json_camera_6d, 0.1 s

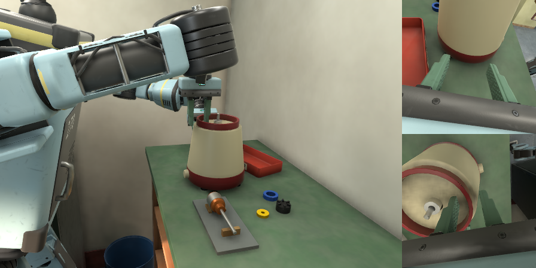R -7 -38 817, -3 95 30, -96 5 -26, 34. L 19 5 1002, 15 71 -68, -98 3 -17, 60. Base. Camera 399, 3 -95 -30
{"right": {"position": [-0.007, -0.038, 0.817], "rotation": [0.263, 0.301, -0.917, -0.964, 0.050, -0.260], "gripper": 0.034}, "left": {"position": [0.019, 0.005, 1.002], "rotation": [0.102, -0.699, -0.708, -0.984, 0.034, -0.175], "gripper": 0.060}, "base": [0.000, 0.000, 0.000]}

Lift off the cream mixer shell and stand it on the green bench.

{"right": {"position": [-0.007, -0.038, 0.817], "rotation": [0.263, 0.301, -0.917, -0.964, 0.050, -0.260], "gripper": 0.001}, "left": {"position": [0.019, 0.005, 1.002], "rotation": [0.102, -0.699, -0.708, -0.984, 0.034, -0.175], "gripper": 0.060}, "base": [0.000, 0.000, 0.000]}
